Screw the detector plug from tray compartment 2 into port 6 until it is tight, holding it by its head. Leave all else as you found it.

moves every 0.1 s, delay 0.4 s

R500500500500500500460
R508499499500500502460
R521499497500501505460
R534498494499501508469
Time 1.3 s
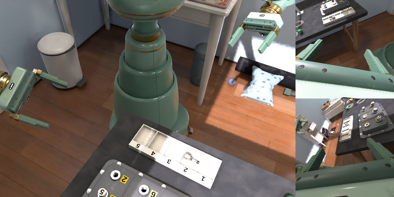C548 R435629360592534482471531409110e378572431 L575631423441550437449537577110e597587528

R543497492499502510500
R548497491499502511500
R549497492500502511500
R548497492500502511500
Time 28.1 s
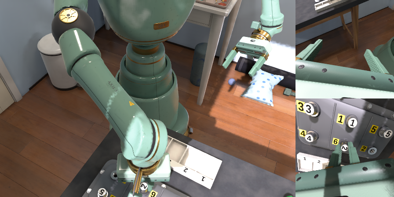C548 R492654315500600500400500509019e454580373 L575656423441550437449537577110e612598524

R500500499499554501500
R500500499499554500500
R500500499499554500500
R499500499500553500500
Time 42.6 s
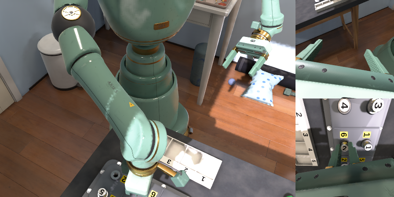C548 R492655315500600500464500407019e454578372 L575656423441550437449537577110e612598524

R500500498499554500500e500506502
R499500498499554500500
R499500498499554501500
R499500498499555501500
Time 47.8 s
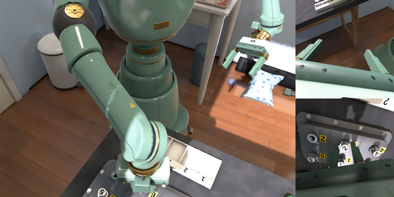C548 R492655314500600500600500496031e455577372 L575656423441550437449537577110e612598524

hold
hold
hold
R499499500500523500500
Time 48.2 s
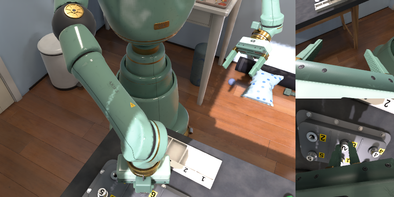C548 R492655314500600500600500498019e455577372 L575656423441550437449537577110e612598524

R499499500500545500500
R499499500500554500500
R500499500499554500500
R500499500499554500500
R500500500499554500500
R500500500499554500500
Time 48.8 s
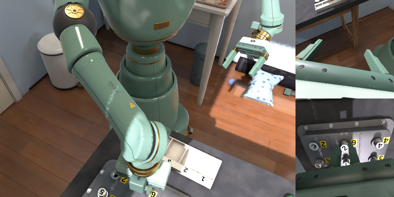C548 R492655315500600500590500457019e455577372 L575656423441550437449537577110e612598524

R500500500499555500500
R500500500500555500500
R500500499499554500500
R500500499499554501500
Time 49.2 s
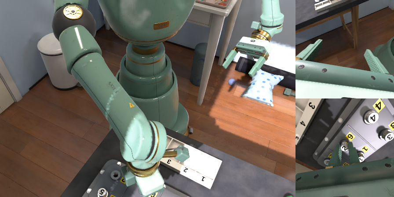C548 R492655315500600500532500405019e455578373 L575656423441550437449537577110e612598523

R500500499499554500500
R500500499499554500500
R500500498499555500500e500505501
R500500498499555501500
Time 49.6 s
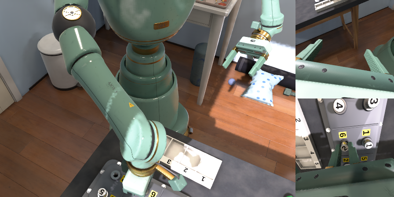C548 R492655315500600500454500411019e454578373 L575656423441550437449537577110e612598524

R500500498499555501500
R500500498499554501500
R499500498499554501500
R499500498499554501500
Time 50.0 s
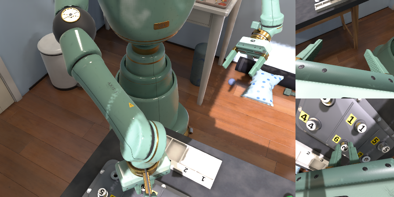C548 R492655315500600501404501472019e454580373 L575656423441550437449537577110e612598524

R499499498499555501500
R499500498499555501500
R499500499499555501500
R499500499499554501500
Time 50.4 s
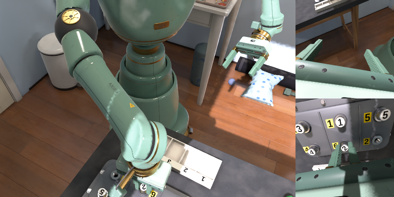C548 R492656315500600501413500549019e455581373 L575656423441550437449537577110e612598524

R498500499499554501500
R498500499499554501500
R499500499499555501500
R499500499499555500500
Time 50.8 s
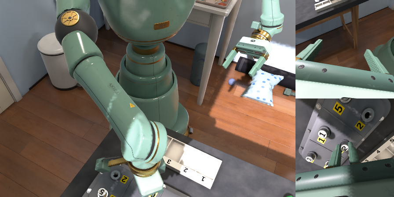C548 R492656315500600501476500597019e455581374 L575656423441550437449537577110e612598524

R499500500499551500512e499506502
R499499500500532500500
R499500500500512500500
hold
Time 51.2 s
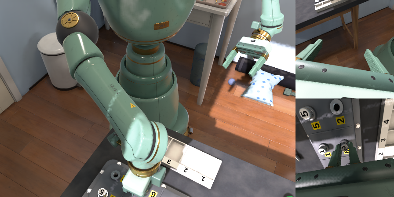C548 R492656315500600500553500585019e455582374 L575656423441550437449537577110e612598524

hold
hold
R500499501
R500499501500496500500
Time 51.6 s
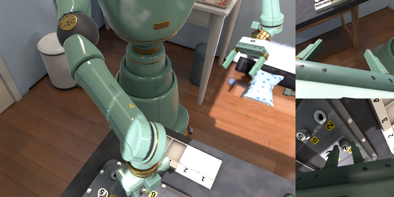C548 R492656314500600500582500558031e455584375 L575656423441550437449537577110e612598523

R500500500500478500500
R500500500500458500500
R500500500500447500500
R499500501501445500500
R499499500501446500500
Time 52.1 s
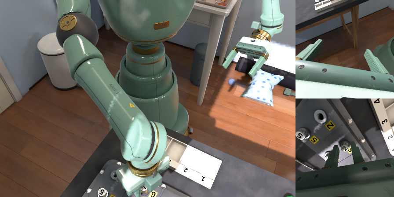C548 R492656315500600500578500563031e455584375 L575656423441550437449537577110e612598524

R500499500500446500500
R500500500500445500500
R499500500501446500500
R500500500501446499500
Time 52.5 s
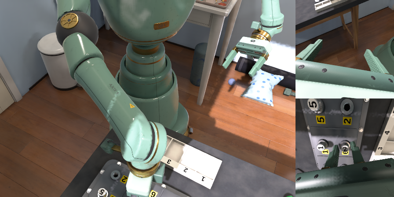C548 R492656315500600500513500599031e455583374 L575656423441550437449537577110e612598524

R500500500500445499500
R500500500500445500500
R500499500500446500500
R500499501500446500500
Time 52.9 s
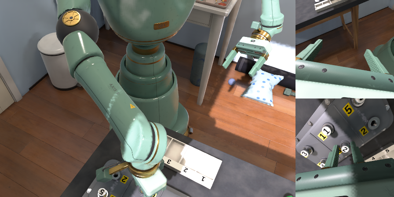C548 R492656314500600500437499578031e455581374 L575656423441550437449537577110e612598524

R499500501500446500500
R500500501501445499500
R500499500501446499500
R500499500500446500500
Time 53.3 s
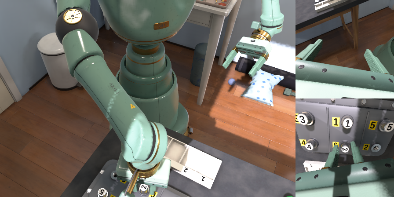C548 R492656314500600500400500509031e455580373 L575656423441550437449537577110e612598524

R500499500500445500500
R500500500501445500500
R500500500501446500500
R500499501500446500500
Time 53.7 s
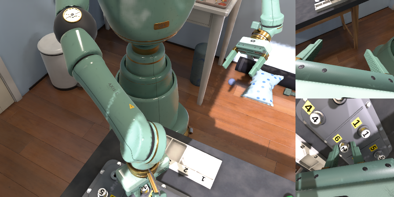C548 R492656315500600500425500434031e455580373 L575656423441550437449537577110e612598524

R499499500500446499500
R499499500501446499500
R500500500501446500500
R501499501500445500500
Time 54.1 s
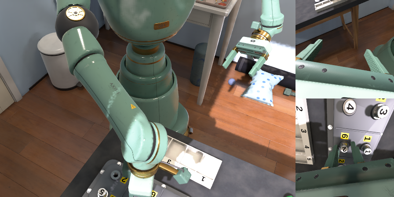C548 R492656315500600500495500400031e456579373 L575656423441550437449537577110e612598524

R500499501500445500500
R499499500501446500500
R500500500501449500500
R500500500500468500500
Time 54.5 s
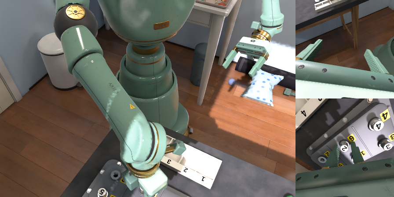C548 R492656314500600500569500427031e456578373 L575656423441550437449537577110e612598524

R499500500500488500500
hold
R500499501500500500469
hold
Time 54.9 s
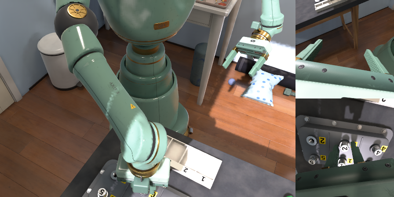C548 R492656315500600500600500494031e456577373 L575656423441550437449537577110e612598524

R499499500500501500500
hold
hold
hold
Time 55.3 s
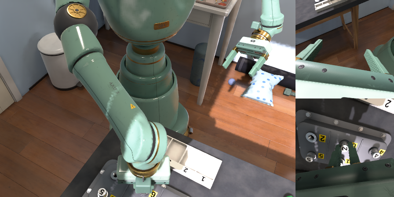C548 R492656315500600500600500499019e456577372 L575656423441550437449537577110e612598524

R499499500500522500500
R499499500500545500500e498504500
R499499500499554500500
R499499500499555501500
R500499500500555501500
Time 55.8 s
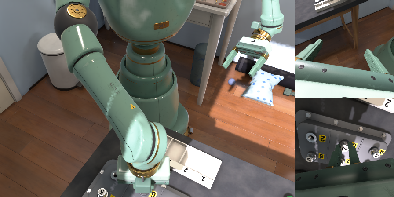C548 R492656315500600500600500498019e456577372 L575656423441550437449537577110e612598524

R500500500499555500500
R500500500499555500500
R500500500499555500500
R500500499499555501500
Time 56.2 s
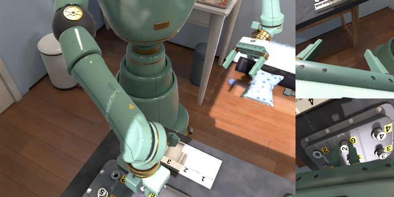C548 R492656315500600500573500432019e455578373 L575656423441550437449537577110e612598524

R500500499500554501500
R500500499499555500500
R500500499499555500500
R500500499499554500500
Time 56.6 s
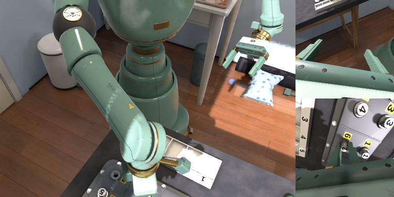C548 R492656315500600500511500401019e454579373 L575656423441550437449537577110e612598523

R500500498499554501500
R500500498499555501500
R500500498499555501500
R499500498499555501500
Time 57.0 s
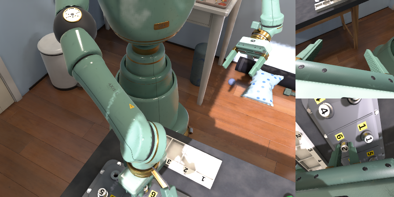C548 R492656315500600501428501430019e455580373 L575656423441550437449537577110e612598524

R499499498498554501500
R499500498498555501500e498505502
R499500498499555501500
R499499498499555500500
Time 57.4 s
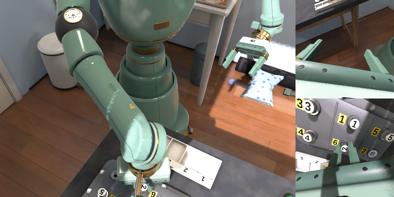C548 R492656315500600501400500494019e455580373 L575656423441550437449537577110e612598524

R499499499499555501500
R499499499499555501500
R499499499499555500500
R500499499500555500500
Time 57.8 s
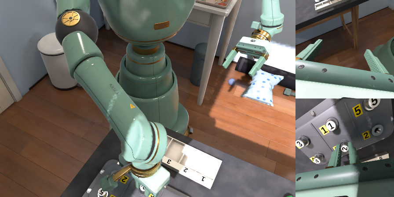C548 R492656315500600501434500575019e455582374 L575656423441550437449537577110e612598524

R501500499500555500500
R501500499499555500500
R500499499499552500500
R499499499499533500500
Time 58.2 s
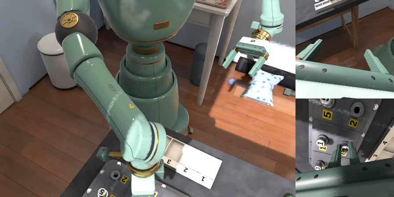C548 R492656315500600500508500600019e454583374 L575656423440550437449537577110e612598523

R499500499500512500500
R499500500500503500500
hold
hold
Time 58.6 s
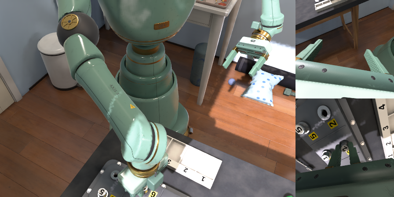C548 R492656315500600500577500564020e455583374 L575656423441550437449537577110e612598524

R499500500500500500516
hold
hold
hold
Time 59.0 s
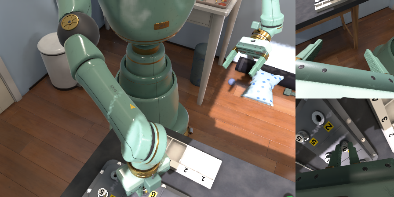C548 R492656315500600500583500555019e455583375 L575656423441550437449537577110e612598523

R501497500500499500500
R500489500500495500500
R500479501500490500540
R499472501499486500540
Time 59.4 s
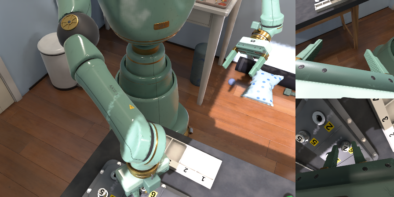C548 R492657314500600500583500555035e455583375 L575656423441550437449537577110e612598523

R499470502498483500540
R498473504496482500536
R498476504495482500500
R498479505495482499500e478497498
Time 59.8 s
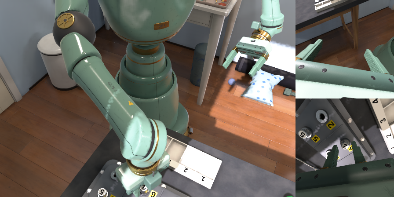C548 R492652314500600500579500561046e452582373 L575656423441550437449537577110e612598524

R499480505495482499500
R498481505495482499500
R498481504495483499500
R499484503496486500500
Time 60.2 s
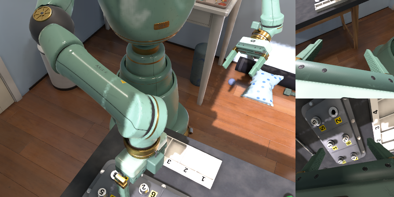C548 R491642315500600495563504577110e442577371 L575656423440550437449537577110e612598524

R500488503497489500500
R500494502
hold
R500499500500500500500
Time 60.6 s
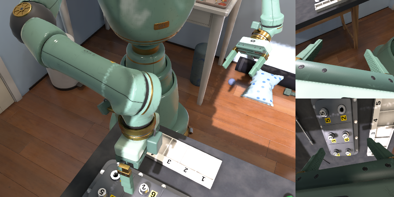C548 R491632317504599486538511592110e433576371 L575656423440550437449537577110e612598524

hold
hold
hold
hold
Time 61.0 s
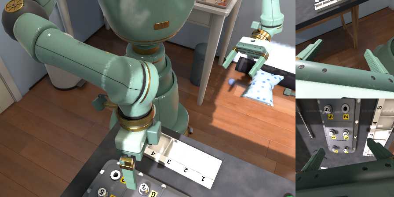C548 R491629318506599484529514595110e430574371 L575656423441550437449537577110e612598524

hold
hold
hold
hold
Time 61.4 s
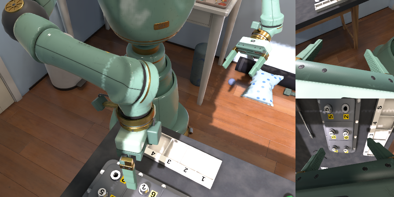C548 R491629318506598484529514595110e430574371 L575656423441550437449537577110e612598524

hold
hold
hold
hold
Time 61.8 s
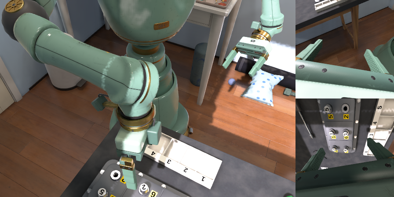C548 R491629318506599484529514595110e430574371 L575656423441550437449537577110e612598524

done
